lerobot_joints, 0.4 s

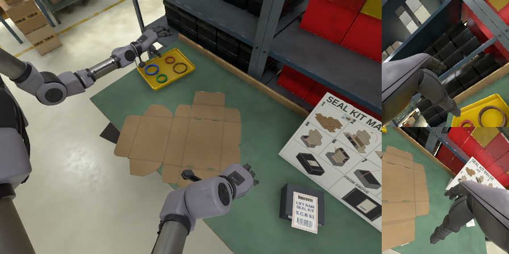R joints -46 65 123 11 -36 56, 337 -428 201, 0 0 -100, 100 0 0, 96, tips 15 -12 123, 26 105 124, 5 106 125, -16 106 122, -40 102 103. L joints 9 -3 77 27 -2 -32, 644 236 174, 74 0 -67, -67 4 -74, 96, tips 15 12 123, 26 -105 124, 5 -106 125, -16 -106 122, -40 -102 103. Torso joints 683. Base. Camera 152 -513 841, 33 41 -85, 72 -69 -6
{"right_j1.pos": -46.0, "right_j2.pos": 65.0, "right_j3.pos": 122.5, "right_j4.pos": 10.9, "right_j5.pos": -35.9, "right_j6.pos": 55.9, "right_grip.pos": 100, "right_thumb_x.pos": 15.0, "right_thumb_y.pos": -12.0, "right_thumb_z.pos": 123.1, "right_index_x.pos": 25.9, "right_index_y.pos": 105.4, "right_index_z.pos": 124.4, "right_middle_x.pos": 5.0, "right_middle_y.pos": 106.3, "right_middle_z.pos": 125.3, "right_ring_x.pos": -16.1, "right_ring_y.pos": 106.2, "right_ring_z.pos": 121.7, "right_little_x.pos": -39.7, "right_little_y.pos": 102.0, "right_little_z.pos": 103.2, "left_j1.pos": 9.4, "left_j2.pos": -2.8, "left_j3.pos": 76.7, "left_j4.pos": 27.2, "left_j5.pos": -1.6, "left_j6.pos": -31.6, "left_grip.pos": 100, "left_thumb_x.pos": 15.0, "left_thumb_y.pos": 12.0, "left_thumb_z.pos": 123.1, "left_index_x.pos": 25.9, "left_index_y.pos": -105.5, "left_index_z.pos": 124.4, "left_middle_x.pos": 5.0, "left_middle_y.pos": -106.2, "left_middle_z.pos": 125.3, "left_ring_x.pos": -16.1, "left_ring_y.pos": -106.3, "left_ring_z.pos": 121.7, "left_little_x.pos": -39.7, "left_little_y.pos": -102.0, "left_little_z.pos": 103.2, "t1.pos": 682.9, "forward.pos": 0.0, "left.pos": 0.0, "turn_left.pos": 0.0}

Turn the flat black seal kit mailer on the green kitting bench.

{"right_j1.pos": -46.2, "right_j2.pos": 65.2, "right_j3.pos": 122.5, "right_j4.pos": 10.6, "right_j5.pos": -35.8, "right_j6.pos": 56.4, "right_grip.pos": 100, "right_thumb_x.pos": 15.0, "right_thumb_y.pos": -12.0, "right_thumb_z.pos": 123.1, "right_index_x.pos": 25.9, "right_index_y.pos": 105.4, "right_index_z.pos": 124.4, "right_middle_x.pos": 5.0, "right_middle_y.pos": 106.3, "right_middle_z.pos": 125.3, "right_ring_x.pos": -16.1, "right_ring_y.pos": 106.2, "right_ring_z.pos": 121.8, "right_little_x.pos": -39.7, "right_little_y.pos": 102.0, "right_little_z.pos": 103.2, "left_j1.pos": 6.8, "left_j2.pos": -1.8, "left_j3.pos": 79.2, "left_j4.pos": 5.6, "left_j5.pos": -8.1, "left_j6.pos": -10.0, "left_grip.pos": 100, "left_thumb_x.pos": 15.0, "left_thumb_y.pos": 12.0, "left_thumb_z.pos": 123.1, "left_index_x.pos": 25.9, "left_index_y.pos": -105.4, "left_index_z.pos": 124.4, "left_middle_x.pos": 5.0, "left_middle_y.pos": -106.2, "left_middle_z.pos": 125.3, "left_ring_x.pos": -16.1, "left_ring_y.pos": -106.3, "left_ring_z.pos": 121.7, "left_little_x.pos": -39.7, "left_little_y.pos": -102.0, "left_little_z.pos": 103.2, "t1.pos": 683.0, "forward.pos": 0.0, "left.pos": 0.0, "turn_left.pos": 0.0}
